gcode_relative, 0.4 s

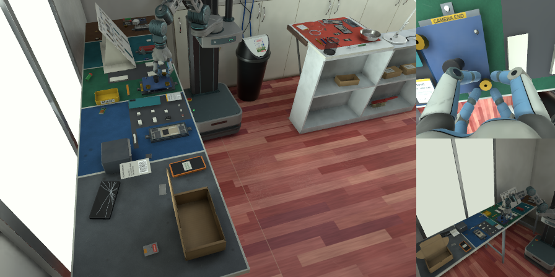R 474 -431 52, 0 0 -100, -55 84 0, 35, tips 0 -27 157, 28 0 158, 0 27 157, -28 0 157. Base. Camera 1876 -621 933, -67 21 -71, 31 95 0

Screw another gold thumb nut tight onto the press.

G91 G1 X0.1 Y0.1 Z0.2 A0.0 B0.0 C-2.6 S23.9
M100 (thumb) 0.0 6.5 0.1
M100 (index) -7.8 0.0 -0.7
M100 (middle) 0.0 -5.8 -0.1
M100 (ring) 6.5 0.0 0.1
